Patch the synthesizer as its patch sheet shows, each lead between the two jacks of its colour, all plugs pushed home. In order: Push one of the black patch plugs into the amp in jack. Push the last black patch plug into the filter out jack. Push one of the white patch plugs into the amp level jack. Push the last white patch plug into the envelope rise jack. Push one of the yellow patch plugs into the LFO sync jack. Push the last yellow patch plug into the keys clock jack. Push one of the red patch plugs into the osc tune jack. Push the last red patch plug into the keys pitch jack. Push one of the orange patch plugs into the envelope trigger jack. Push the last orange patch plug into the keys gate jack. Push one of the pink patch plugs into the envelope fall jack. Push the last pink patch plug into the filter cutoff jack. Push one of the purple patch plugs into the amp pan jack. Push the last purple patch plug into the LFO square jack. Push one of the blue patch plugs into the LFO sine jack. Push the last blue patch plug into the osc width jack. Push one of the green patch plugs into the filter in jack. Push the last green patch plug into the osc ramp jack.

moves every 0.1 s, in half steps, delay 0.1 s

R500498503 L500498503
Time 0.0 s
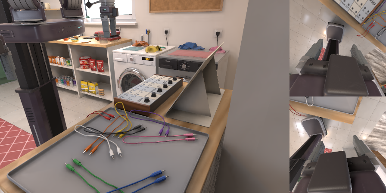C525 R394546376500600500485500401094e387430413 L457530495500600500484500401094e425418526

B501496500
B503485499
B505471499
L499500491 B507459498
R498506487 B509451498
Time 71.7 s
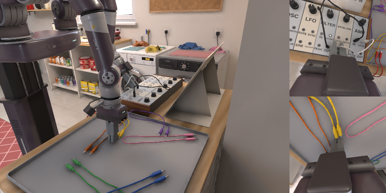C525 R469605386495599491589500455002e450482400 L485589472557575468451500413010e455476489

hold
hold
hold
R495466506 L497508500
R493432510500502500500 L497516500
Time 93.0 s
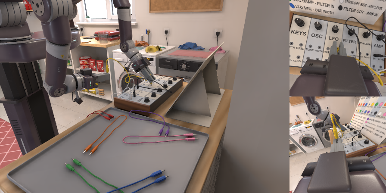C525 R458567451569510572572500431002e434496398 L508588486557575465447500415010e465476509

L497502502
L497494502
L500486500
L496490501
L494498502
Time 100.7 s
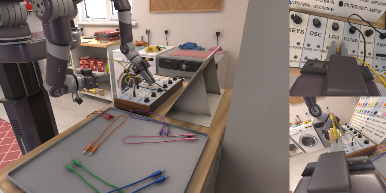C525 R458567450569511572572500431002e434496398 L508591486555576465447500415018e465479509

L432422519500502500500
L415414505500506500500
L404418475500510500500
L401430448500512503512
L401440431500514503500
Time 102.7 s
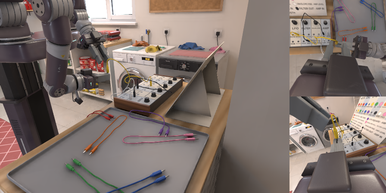C525 R458567450569511572572500431002e434496398 L454551452547576456431500427030e420438486

L498502504
hold
hold
L515524490500500500495
L531546478
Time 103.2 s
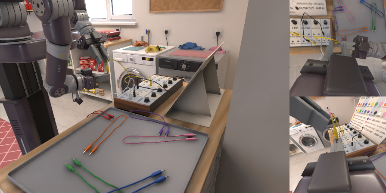C525 R458567450569511572572500431002e434496398 L454552452547576456431500427030e421439486

L528544480
L513524488
hold
L498500501500500500472
hold
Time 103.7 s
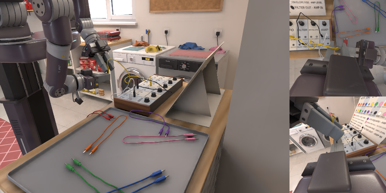C525 R458567450569511572572500431002e434496398 L459560448547577456431500427012e426447480

hold
hold
R498498501499500498513
R497498502
L497498502
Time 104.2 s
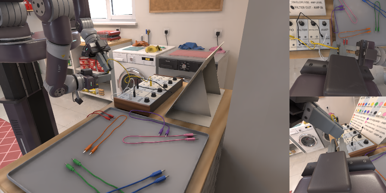C525 R458567450569511572572500431015e434496398 L460560448547577456431500427010e427446480

hold
R496498498500502500500 L502498506
R490494480493512500500 L519496523
R486490463482524498500 L537492545
R492490464459520495500 L552492566
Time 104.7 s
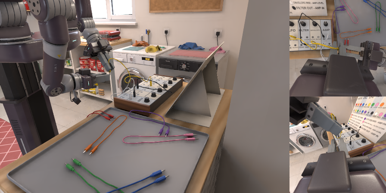C525 R457567448571512569570499428015e433495396 L461560449547577456431500427010e428446482

R500494476440510496500 L560496577499496498500
R507496483430500498500 L565498584
R512498482427492501500 L568500584502496499500
R512500482427486501500 L567500583502494499500
R508500484428480502540 L564500582
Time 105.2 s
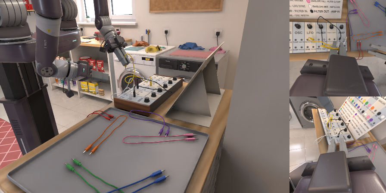C525 R458566440575543550565457438015e430477400 L479559470547577456433500426010e441446498

R506498484429476504540 L564498582500494497500
R506498484430474506540 L564498582502494499500
R507500485433470509525 L565498581502494499500
R507500485434468511500 L565500581500494500500
R507500485436466514500 L565500581500494500500
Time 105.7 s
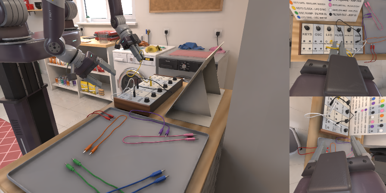C525 R460566436563571531577437489080e427458415 L496559490549576458436500423010e450447515

R507500483436466517500 L565498581502494499500
R504500482439466524500 L565500581500494497500
R500500483444466532500 L561508579500494497500
R498498484458464545500 L552530573502494499500
R500498483471462553500 L540554562502494499500
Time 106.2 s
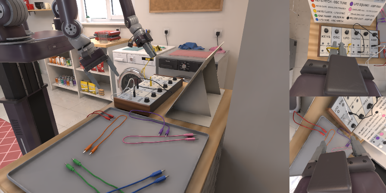C525 R461567432540591505582462542080e423447428 L512561511551576460439500421010e456452530

R508498480477456546500 L519576540
R514500478478448535500 L501588522499496498500
R513500483482454523500 L493574510
R506498488487468512500 L488548504502498499500
R500496493492484503500 L488522501
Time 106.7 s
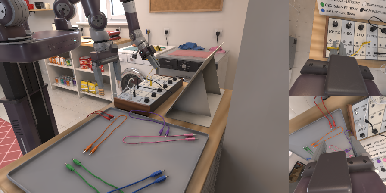C525 R464567428509599495565498576080e432444430 L516580519553575461441499419010e464469538

hold
hold
R500500500
hold
hold
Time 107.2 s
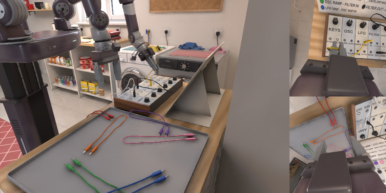C525 R464566427509599493562500578080e432445430 L515582519553576462441500419010e465471538

R496500498 L498496497
L497496495
hold
hold
hold
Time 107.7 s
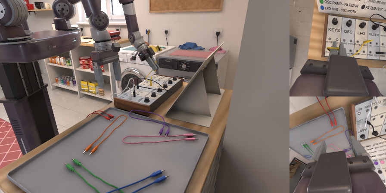C525 R464567427509599493562500578080e432445430 L515582519553576462441500419010e465471538

R496522498500500500460 L498514497
R495546496500502500460 L497530492
R497566495501502502460 L497532492
R497574495500504500479 L498522497
R497578495 L497518500
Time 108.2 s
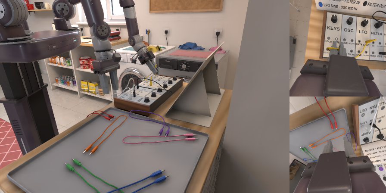C525 R463577426507599493563501578027e436452430 L515587518553576462441500419010e466476537

R494574495500502497500 L496516501
R495558496502502499500 L496512501
R499540498
R502520499
hold
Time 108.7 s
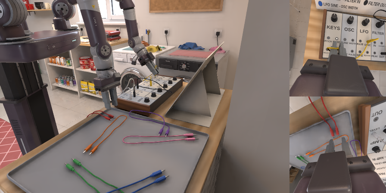C525 R463593425508599494564500576026e439468429 L515588518554575462441500419010e467478537

hold
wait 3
R501498502
hold
R501498502
hold
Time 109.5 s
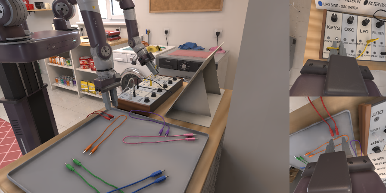C525 R463593425508599493564500576026e439469429 L515588518554575461441500419010e467478537

hold
hold
R507518495495502496489 L496502501
R513536491490502490500 L496494501
R515540490491502487500 L497490502
R510532490492500489500 L497490502
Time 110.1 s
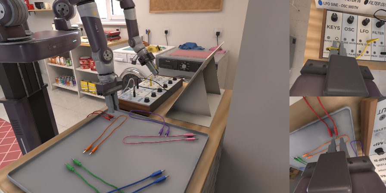C525 R465598424512599489565501576015e436474430 L515588518553576462441500419010e466477537

R506528491 L497496502
R504524492498500497500 L497504500
R502518496 L499510498
R502508499 L499514498
L497510500
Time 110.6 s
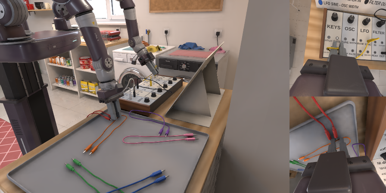C525 R467604422515598486566500576015e432483430 L515589518553576462441500419010e466478538

hold
hold
R500500500500500500485
hold
R497500500
hold
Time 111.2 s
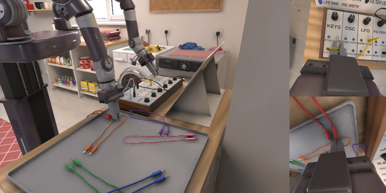C525 R467605422515598486566500576002e432484430 L515590518553576462441500419010e467479538

hold
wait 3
R496500498
hold
hold
hold
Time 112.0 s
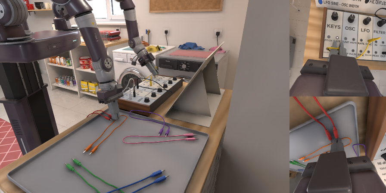C525 R467605422516598486566500576002e431484430 L515590518553576462441500419010e467479538

R496462498 L497512500
R495426496500504500500 L497520500
R495422496505526507500 L497522500
R495444496510548515500 L497524500
R498466497514564520500e553460484
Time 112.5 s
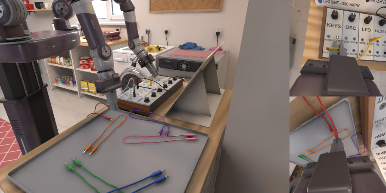C525 R466592422512598487574500567002e432473429 L515592519554575462441501419010e467481538

R499478496516570518500 L498514501
R499480498518572512500 L499504498
R497478500517568500500 L499496498
R498476501510554473500
R494472495503538449500
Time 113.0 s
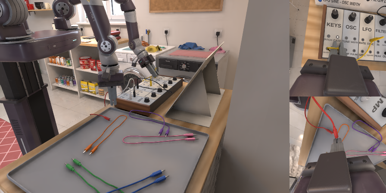C525 R466586421500600499599500514002e439465424 L515592518553576462441500419010e467481538

R491470494506528439500 L497494500
R492470496517522441500
R494470499532522448500
R492470496546524455500
R491474494558528464500
